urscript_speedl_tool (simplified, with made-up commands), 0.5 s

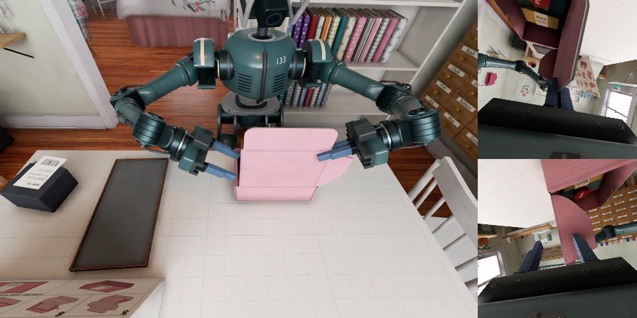R -3 410 355, 90 43 -11, 13 -2 99, 59. L 212 374 362, -90 43 -3, 4 1 -100, 3. Base. Camera 584, 2 74 68, 100 -3 0

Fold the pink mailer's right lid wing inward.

right: speedl(in_tool([-0.031, 0.009, 0.064, -0.19, 0.01, -0.10]), a=5)
right: rq_move(196)
left: speedl(in_tool([0.000, 0.000, 0.000, 0.00, 0.00, 0.00]), a=5)
left: rq_move(255)
set_base([0.000, 0.000, 0.000])
